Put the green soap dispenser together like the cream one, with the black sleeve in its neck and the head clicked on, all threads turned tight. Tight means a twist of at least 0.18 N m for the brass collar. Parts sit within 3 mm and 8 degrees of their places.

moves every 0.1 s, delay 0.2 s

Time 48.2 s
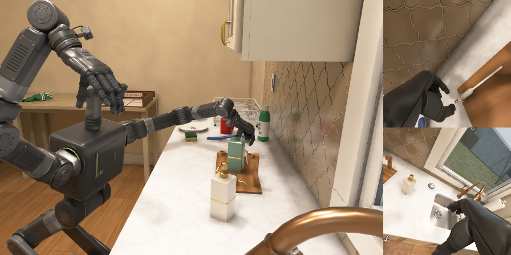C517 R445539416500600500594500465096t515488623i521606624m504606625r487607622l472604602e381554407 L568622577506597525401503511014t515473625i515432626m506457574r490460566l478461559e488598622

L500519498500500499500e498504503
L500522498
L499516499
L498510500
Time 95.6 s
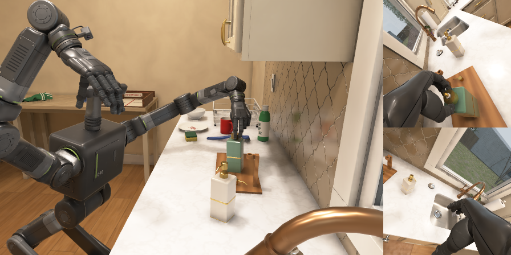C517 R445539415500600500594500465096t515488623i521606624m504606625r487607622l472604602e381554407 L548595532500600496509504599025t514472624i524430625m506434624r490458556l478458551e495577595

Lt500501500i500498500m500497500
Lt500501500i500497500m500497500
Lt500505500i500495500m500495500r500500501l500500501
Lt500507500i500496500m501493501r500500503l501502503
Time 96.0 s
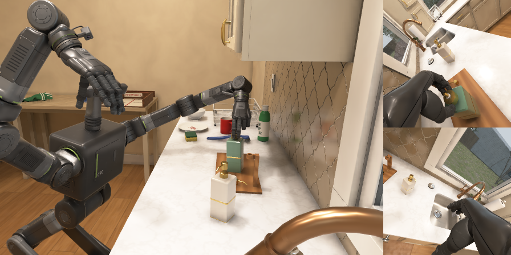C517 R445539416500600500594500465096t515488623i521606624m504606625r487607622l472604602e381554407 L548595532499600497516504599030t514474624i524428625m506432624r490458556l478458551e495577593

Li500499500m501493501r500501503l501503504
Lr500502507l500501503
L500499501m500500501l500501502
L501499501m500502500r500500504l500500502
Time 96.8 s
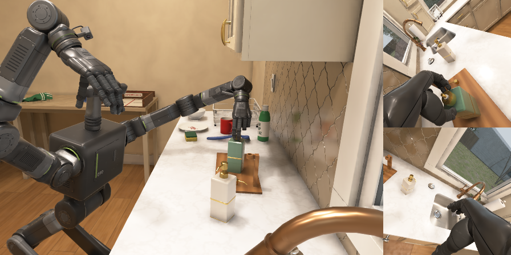C517 R445539415500600500594500465096t515488623i521606624m504606625r487607622l472604602e381554407 L549595532499600497509503600042t514482624i524425625m506425625r490459564l478460556e494577597

L497499501499448499500
L498499499499448499500e481480517
L498499498499449500500l501500501
L498499499499448500500e486470492
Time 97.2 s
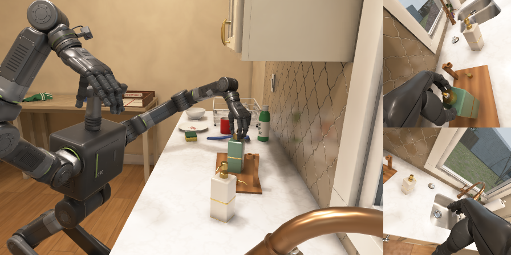C517 R444538416500600500594500465096t515488623i521606624m504606625r487607622l472604602e381554407 L549595532502600498443503582042t514482624i524425625m506425625r490460566l478461558e486571610

L499499499500448500500
L499498499500448500500
L499498499500448500500
L499499500500447499500
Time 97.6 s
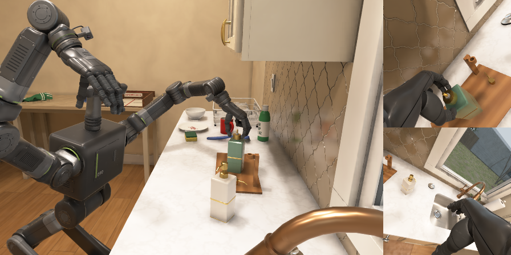C517 R445539416500600500594500465096t515488623i521606624m504606625r487607622l472604602e381554407 L548595532503600500401503516042t514482624i524425625m506425625r490460566l479461559e482559603

L500499500500447500500
L500499499500448500500
L499499499500448500500t501496500i500505500m500504500
L499500499500448500500t501491500i500510500m500510500
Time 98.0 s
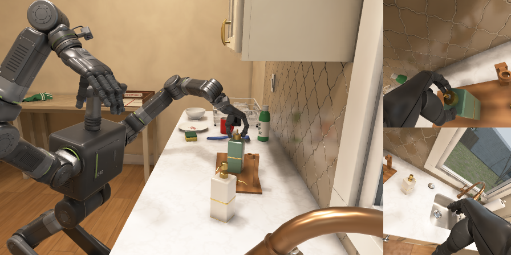C517 R445539415500600500594500465096t515488623i521606624m504606625r487607622l472604602e381554407 L549595532503600502415503447042t514482624i524425625m506425625r490460566l479461559e483553585

L499500500500455501500t501496500i500502500m500502500
L499500500500474501500t500501500i500501500m500501500
L499500502500491500500t500497499i499504499m500503499
L499499503500499500500t501486497i499510498m500509498r500500498l500500498
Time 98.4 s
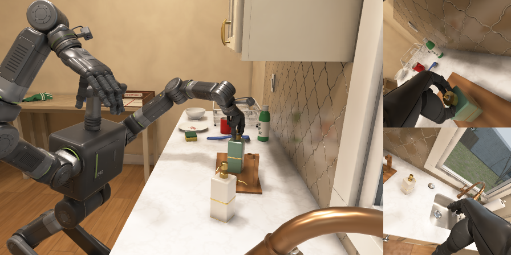C517 R445539415500600500594500465096t515488623i521606624m504606625r487607622l472604602e381554407 L549595531501600503457503410031t515476624i524430626m506430625r490460566l479461559e486557566

L499500502t502475493i498515496m499513495r500500497
L499504501t502477494i498512497m499510496l501500497
L499506501500508500500t502477493i498512496m499510496r500500497
L499506502500526500500t503475492i498514496m500511496r500500497l501499498e496491529
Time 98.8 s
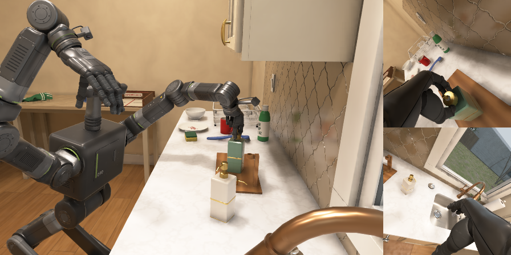C517 R445539415500600500594500465096t515488623i521606624m504606625r487607622l472604602e381554407 L549595531502600503460504408026t515474624i524433625m506434624r490460563l479461557e486557566

L499505502500543501500t502475492i498515496m500512496l500500498e493490546
L498505503500551501500r500500497l500500498e494496555
L499505502500553501500l500500498e496505558
L499505502500553501500e498511556
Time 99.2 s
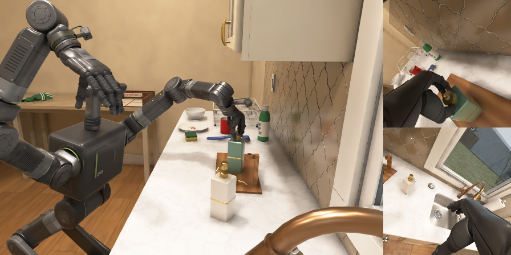C517 R444539415500600500594500465096t515488623i521606624m504606625r487607622l472604602e381554407 L549595531503600502422504438026t517474623i524432625m506434624r490460560l479460554e484554581

L498505502500553501500t500475492r500499497l500499498e499518553
L498505502500553501500e501524547
L498506503500553501500e503529541
L499506503500553500500e505531533
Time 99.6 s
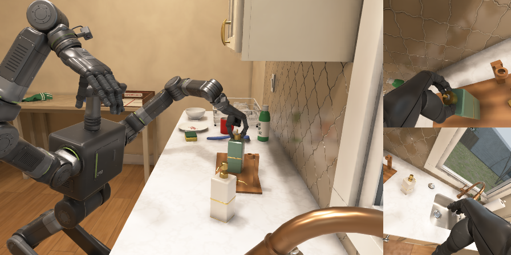C517 R445539415500600500594500465096t515488623i521606624m504606625r487607622l472604602e381554407 L549595531503600500400503496026t516473624i524432625m506434624r490459558l479460552e483560601

L499506503500552500500t500476492r499499499l500499499e509532522
L500506503500552501500e511528510
L500506503500553501500
L501506503500553501500t500476492r500498499
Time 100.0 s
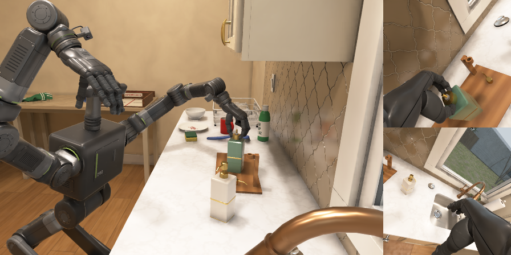C517 R445539415500600500594500465096t515488623i521606624m504606625r487607622l472604602e381554407 L548595532503600498422503563026t516473623i524432625m505434624r490459556l478459551e486571610

L501506503500553501500
L501506503500553501500
L500504503500545500500t500485496i499509498m500507498e517505458
L500500502500527500500t501498500i500502500m500502500r500501500
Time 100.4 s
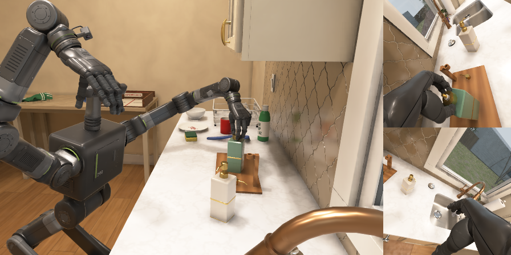C517 R445539415500600500594500465096t515488623i521606624m504606625r487607622l472604602e381554407 L549596531501600497484503599026t515473623i524433625m505433624r490457556l478458551e494578600

L499498503t501501500i500499500m500499500
L499498503t501502500i500499500
Lt500502500i500498500m500498500
L499499502t500502500i500498500m500498500
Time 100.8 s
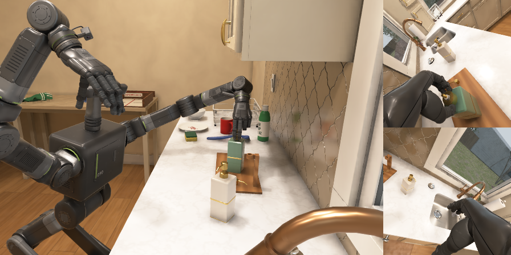C517 R445539415500600500594500465096t515488623i521606624m504606625r487607622l472604602e381554407 L549595532499600497516503599029t516475624i524431626m505432625r490458556l478458551e496577593

Lt500505500i499495500m500495500r500501502l500501502
Li499495499m501494500r500502506l500501503
Li499496499m501495500r500500505l501503504
L499499501500493500500t500502501i500499500m501498500r500501503l501501505
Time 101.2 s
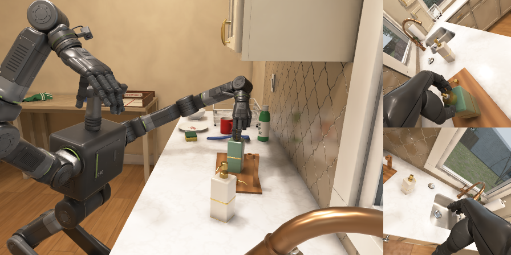C517 R445539415500600500594500465096t515488623i521606624m504606625r487607622l472604602e381554407 L549595532499600497516503599037t516478624i524427626m505427625r490458557l478459552e496577593

L498499501500475500500r500500502
L498499502500458500500m500501500r500500502l500500503
L497498502500449499500r500500502e479490542
L497498500499447499500r500500502l500500502
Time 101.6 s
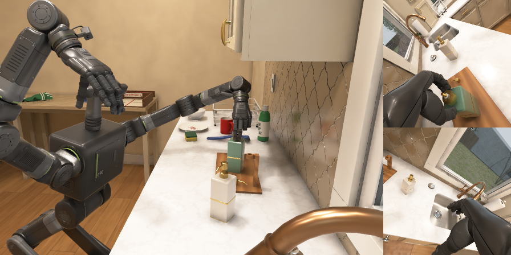C517 R445539415500600500594500465096t515488623i521606624m504606625r487607622l472604602e381554407 L549595532500600498494502600042t515481624i523425625m506424625r490459562l479460557e493577602

L497498499499447499500r500500502e480477517
L498500499499447500500i500501500r500500502
L499499498500445500500r500500502
L499499498500443500500e491468476
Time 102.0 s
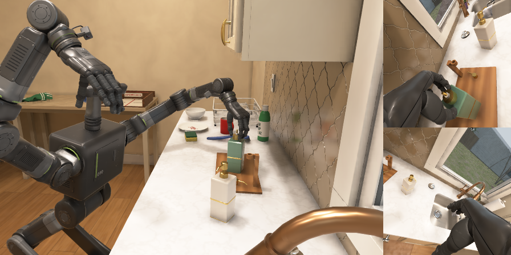C517 R445539416500600500594500465096t515488623i521606624m504606625r487607622l472604602e381554407 L548595532503600498429503570042t515481625i524425626m506425625r490459564l478460559e485569610

L499498499500441500500
L499498500500441500500e497470453
L499499499500441500500
L500498499500440499500t500499500i500501500e502484437
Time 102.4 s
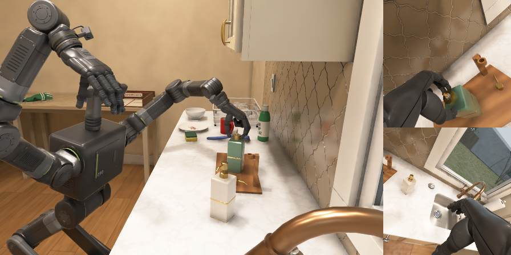C517 R445539415500600500594500465096t515488623i521606624m504606625r487607622l472604602e381554407 L548595532503600500401503489041t515481625i523425626m506425625r490459566l478460559e482557598

L500500499501440500500t500494500i500506500m500506500
L500499499501441500500m500510500
L498500499500456501500t499495500i500506500m500505500
L498500500500478501500t500500499i500505500m500505500e503506473
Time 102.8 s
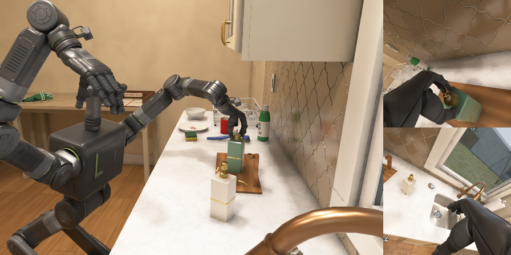C517 R445539415500600500594500465096t515488623i521606624m504606625r487607622l472604602e382554407 L549595532503600503433504426036t516479625i524429626m506428625r490459566l478460559e484554573

L498500502t501492498i500504499m500503499
L498499502500499500500t503479494i499510497m500510496r500500497l501500498
L498502501t503473492i499510496m500510495
L499505500t502475493i498511497l501500497
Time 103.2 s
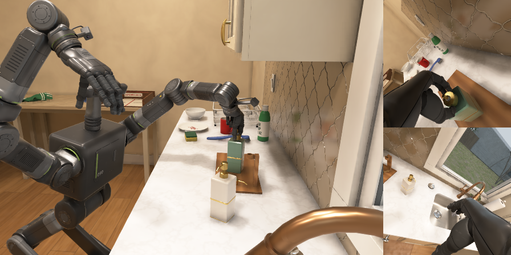C517 R445539415500600500594500465096t515488623i521606624m504606625r487607622l472604602e381554407 L548595531501600504458504410029t515477624i524433625m506433625r490459566l478460559e485555566

L499506501499512501500t502476493i498513497m499511496r500500497
L500506501499529501500t502473492i498515496m499513496l500500498
L499505502500543501500t503471490i498517495m499515495r500500497l500500498e494493546
L499505502500548501500t503468488i498519494m500516494r500500497l500500498e494497551
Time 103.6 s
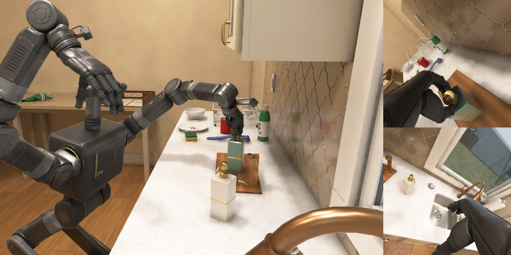C517 R444539415500600500594500465096t515488623i521606624m504606625r487607622l472604602e381554407 L548596531502600503449504414026t516474624i524432625m506433624r490459562l479460556e485554572

L499506501500548501500l500499498e496504552
L499505501500548501500r500499497l500499498e498511551
L499505501500548501500m499515494l500499498e499517548
L499505501500548501500e501522544
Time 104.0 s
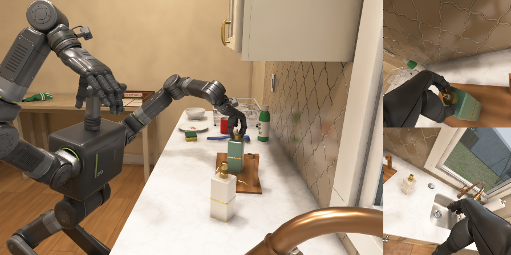C517 R444539416500600500594500465096t515488623i521606624m504606625r487607622l472604602e381554407 L548596532504600501405504469026t516473624i525432625m507434624r490459559l479459553e482554592

L498505501500548501500r499499498l500499498e503526539
L498505501500548501500e505529533
L498505501500545501500t502469488i497518494r499499499e506526523
L499505502500540501500t501470488m500514494r500499500e507524515
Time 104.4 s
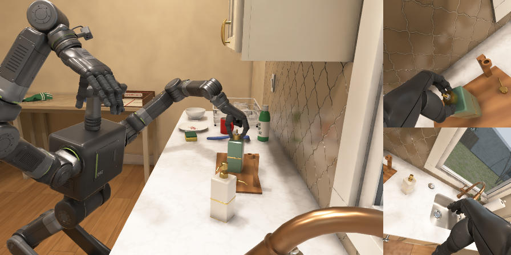C517 R445539416500600500594500465096t515488623i521606624m504606625r487607622l472604602e381554407 L548596532504600499406504534026t516473624i524432625m506434624r490458556l478458551e483564607

L499505502500536501500t501471490m500514495e508521508
L499504501500535501500e509519502
L499504502500534500500t501469488m499514494e511517497
L500504502500534500500e512516492
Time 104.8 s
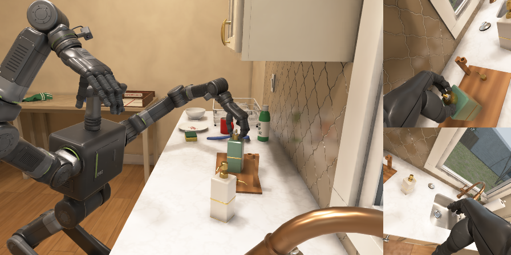C517 R445539415500600500594500465096t515488623i521606624m504606625r487607622l472604602e381554407 L548596532503600498431504572026t516474624i524432625m506434624r490457556l478458551e486571610

L500504502500526500500t501471490i498516495m499513495e510510491
L500503502500514501500
hold
hold
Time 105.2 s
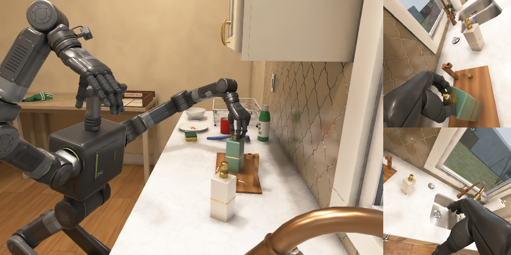C517 R445539415500600500594500465096t515488623i521606624m504606625r487607622l472604602e381554407 L548596532502600497463504593025t518474624i524432625m505435624r490457556l478458551e489575608

Lt498471490i498517495m500511496
L499504501
L499507501
L499509502501502500500t498472490
L500509502501505500500
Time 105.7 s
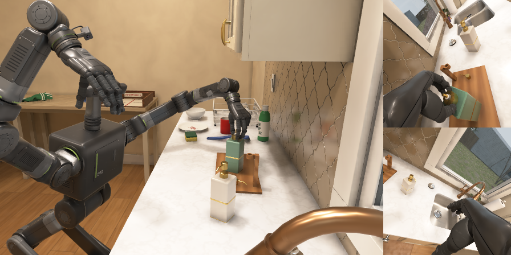C517 R445539415500600500594500465096t515488623i521606624m504606625r487607622l472604602e381554407 L548596532501600496464504593025t517474624i524432625m505435624r490457556l478458551e490575607

L500509502501509500500t498472490
L500509502501511501500t498470488i498518494m500512495
L500509502501511501500t498468488i498519494
L500508502501508501500m501513496
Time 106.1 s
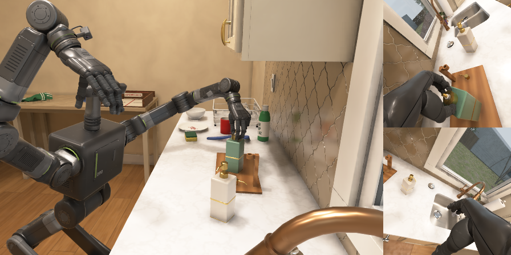C517 R444539415500600500594500465096t515488623i521606624m504606625r487607622l472604602e381554407 L548596532501600496475504597025t517474624i524432625m505435624r490457556l478458551e491576606

L500508502m501512496
hold
hold
Rt501500500i500501500 Lt497470488m500511496
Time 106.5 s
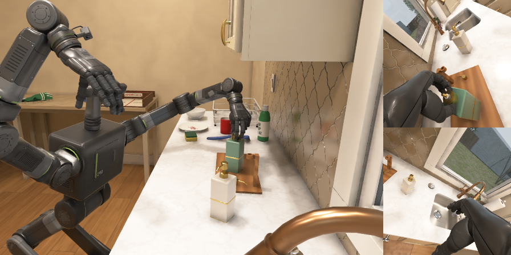C517 R444539415500600500594500465096t515488623i521606624m504606625r487607622l472604602e381554407 L548596532501600496479504598025t517474624i525432625m506435624r490457556l478458551e492577605

Rt520512503i501507497m500504500r500501500
Rt550542495i502517492m500514497r499509497l499502499
Rt559572477i504532479m500534488r498516493l495508495
Rt535589458i505530478m500534485r496530483l491514489
Rt495579455m501529482l490515486
Rt479549470i502509491r497520484l493510490
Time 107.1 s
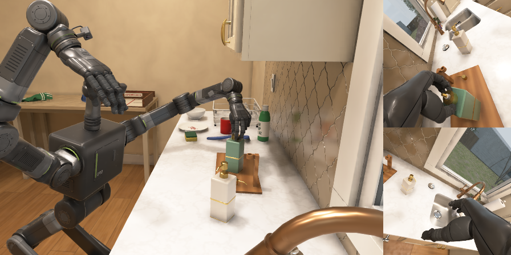C517 R444539415500600500594500465076t573538613i524627613m504631619r486619617l469609600e381554407 L548596532501600496479504598025t516474624i525432625m506435624r490457556l478458551e492577605

Rt483521487i500504496m500508492l496506493
Rt494502500i496490508m499493506r499502497l499502497
Rt496486509i491460523m499452522r501474516l500490508
Rt488471513i491428525m500407505r504422514l507453518
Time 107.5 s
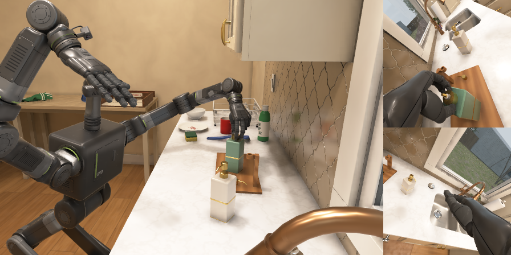C517 R444539415500600500594500465028t559601576i525638604m504650605r483643600l460622587e381554407 L548596532501600496479504598025t516474624i525432625m506435624r490457556l478458551e491577605

Rt476458507i496426513m502406465r507403477l514424495
Rt468456495i499447500m503441452r506428450l515432467
Rt476469493r504471457l518465459
Rt486484495i500491498r501496483l508494475
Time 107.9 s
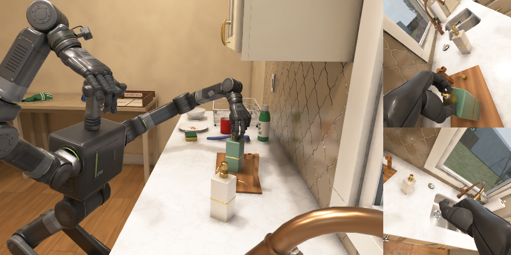C517 R444539415500600500594500465000t541569588i517564628m505550598r488552601l463554598e381554407 L548596532501600496479504598025t516474624i525432625m506435624r490457556l478458551e491577605

Rt494496498m500500494r500500494l500500491
Rt499499499r500501495l500500495 L500508502501499501500t496472490i497517495m501509498
Rt498499499m500500497l500500497 L499508502501491501500t495477493i497515496m501507499
L499507502501485500500t496485496i498510498m501504500
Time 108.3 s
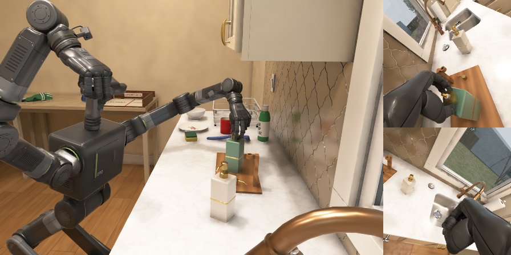C517 R444539415500600500594500465000t523545582i517548625m506544576r490540569l478539562e381554407 L548596532501600496479504598025t516474624i525432625m506435624r490457556l478458551e491577605

L500504502501489500500t500495499i500503499m499502499
L500501502t503500500i501500500m499501499
L501498502501499501500t503501500i500499500m499501499
L500496502m500501499
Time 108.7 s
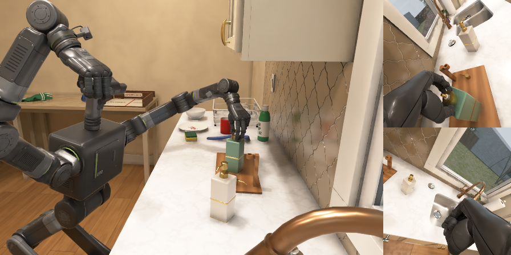C517 R444539415500600500594500465000t521544581i517548625m506543574r490541566l478539560e381554407 L548596532502600497465504593028t514475624i525431625m506433625r490457556l478458551e490576608

L499495501500500500500t501501500i500499500m500500499
L498496501t501505500i500495500m500495500
Lt500509500i499491500m500490501r500501504l500501501
Lt499507500i499493500m500490501l501502505
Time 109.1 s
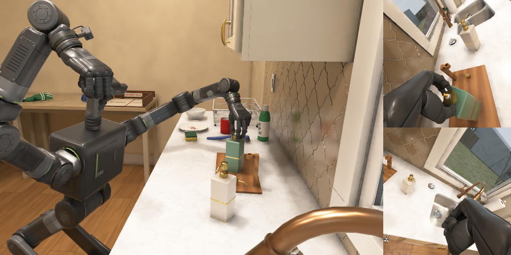C517 R445539415500600500594500465000t521544581i517548625m506543574r490541566l478539560e381554407 L549595532501600497464503593030t516476624i525430626m506433624r490457556l478458551e490575607

Lt499503500i499497500m500495501r500502507l500502504
L500498500i500501500l501502504
L499491500i500501500r500499503l500501505
L499482501r500500502e498491494
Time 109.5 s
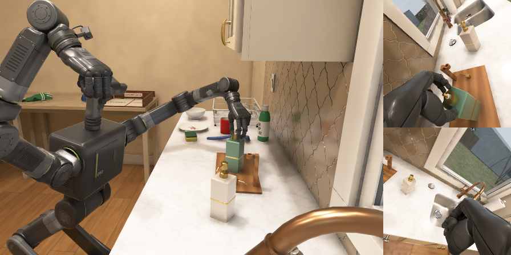C517 R445539416500600500594500465000t521544581i517548625m506543574r490541566l478539560e381554407 L548595532501600497464503593046t515483624i524422626m506423625r490459562l478460555e490575607

L499472501r500500502e498486489
L499469501500497501500t500497500i500504500m500503500r500501502e497485488
L499476500498486503500t500495500i500505500m500505500e495485495
L500486501497474506500i500505500
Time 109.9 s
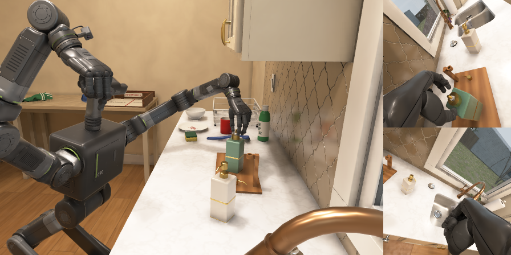C517 R445539416500600500594500465000t521544581i517548625m506543574r490541566l478539560e381554407 L549587532501600497464503593045t515483624i524423626m506424625r490459565l478461559e489571603

L500492502495465507500t500496500
L500491502493462507500i499503500m500502500
L499491502492461506500t500493499i499505499m500504499r500500498l501499498
L499491501491460506500t499500500i500501500m500501500r500500501l501500500e486485507
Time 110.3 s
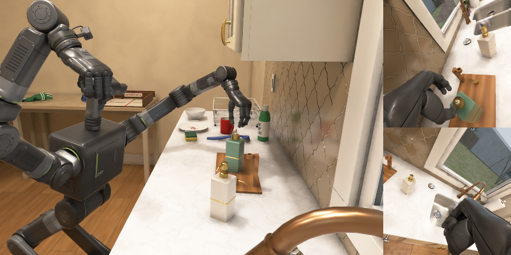C517 R445539415500600500594500465000t521544581i517548625m506543574r490541566l478539560e381554407 L548582532495599491432503574035t515478624i524429626m506428625r490460566l478461559e485566606

L498494496491462504500i500499500r500500501e486483503
L497498490490463503500e488482497
L494504479490462502500
L493509471489460501500e498484479
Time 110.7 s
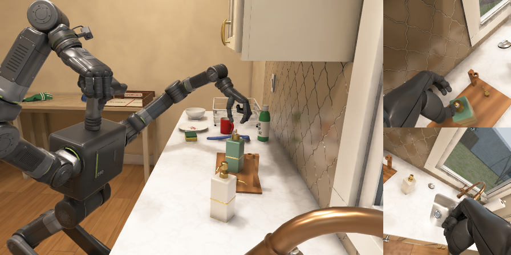C517 R445539416500600500594500465000t521544581i517548625m506543574r490541566l478539560e381554407 L548579530498597474402504521032t515477624i524430625m506430625r490460566l479461559e480560608

L491512464489459499500e502485469
L491513463489460497500e502483459
L490514462490460496500e500481447
L490515463491461495500e498483439
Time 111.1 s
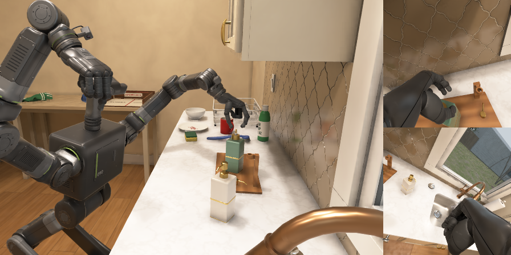C517 R445539416500600500594500465000t521544581i517548625m506543574r490541566l478539560e381554407 L546583518513593465404504473033t515477624i523430625m506430625r490460566l479461559e480553596

L491520467492464494500e499490439
L493527472493470494500e501499444
L495538481495478496500e507509458
L497548489497486497500e517521474
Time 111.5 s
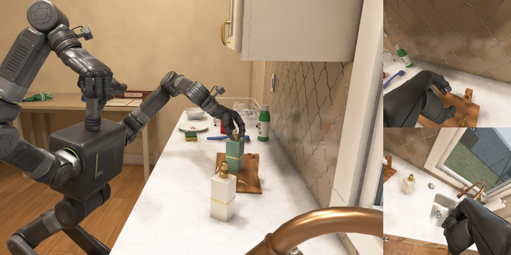C517 R445539415500600500594500465000t521544581i517548625m506543574r490541566l478539560e381554407 L544590504538586468430504428033t515477624i523430625m506430625r490460566l479461559e479549573

L499555496
L499557499
L499547501
L498534501
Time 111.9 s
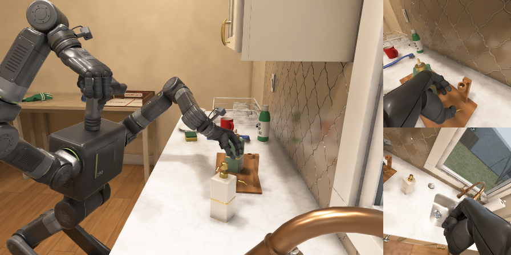C517 R445539415500600500594500465000t521544581i517548625m506543574r490541566l478539560e381554407 L543610499547584472444504417033t515477624i523430625m506430625r490460566l479461559e486557565

L499516501
hold
hold
hold
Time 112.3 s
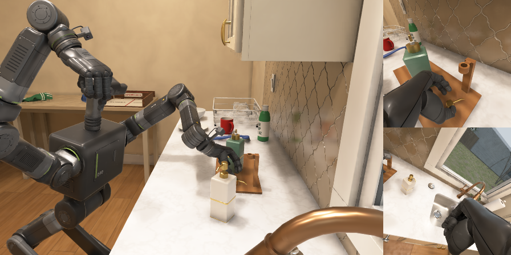C517 R445539415500600500594500465000t521544581i517548625m506543574r490541566l478539560e381554407 L543623499547584472444504418033t515477624i523430625m506430625r490460566l479461559e489561564

hold
hold
L500499502
hold
L500499502
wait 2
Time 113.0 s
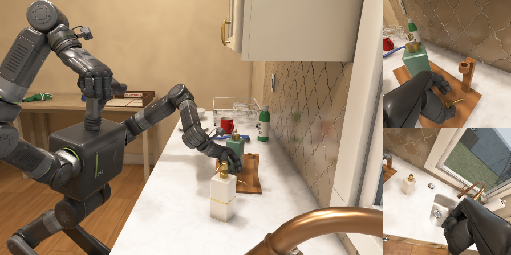C517 R445539415500600500594500465000t521544581i517548625m506543574r490541566l478539560e381554407 L543622499547584472443504418033t515477624i523430625m506430625r490460566l479461559e489561565

L500509501500499500500
L500518501
L499522500e510517499
L499517500499500500500e512520502
L499509501e509515503
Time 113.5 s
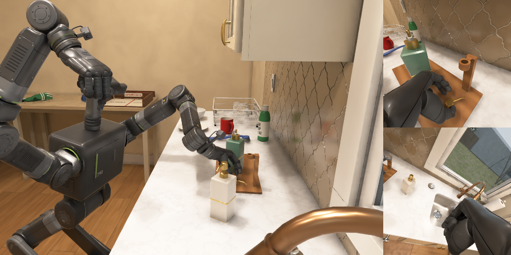C517 R445539415500600500594500465000t521544581i517548625m506543574r490541566l478539560e381554407 L544627499547584472444504417033t515477624i523430625m506430625r490460566l479461559e491565564

L500502502
L499499502
Lt500498500i500503500m500503500
Lt500492500i500508500m500508500
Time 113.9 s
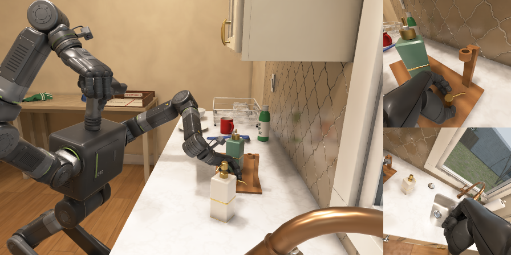C517 R445539415500600500594500465000t521544581i517548625m506543574r490541566l478539560e381554407 L544631499547584472444503417033t515477624i523430625m506430625r490460566l479461559e493569565

Lt500489500i500512500m500511500
Lt500490500i500505500m501505500
Lt500497500i500505500m500505500
Lt501496499i500502499m500502499r500500499
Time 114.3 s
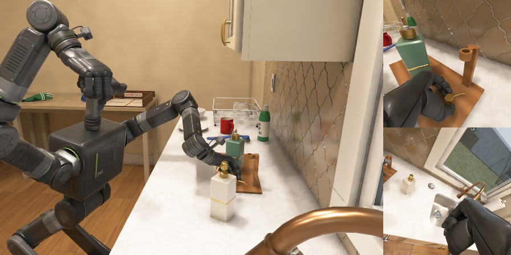C517 R445539415500600500594500465000t521544581i517548625m506543574r490541566l478539560e381554407 L544631499547584472444503417018t515470624i524438626m506438626r490460566l479461559e493569565

Lt501490497i499507498m500506497r500500497l500500498
Lt502484495i498508497m500508496
Lr500500497l501500497
Lt501483495i499509497m499509497r500500497l501499497
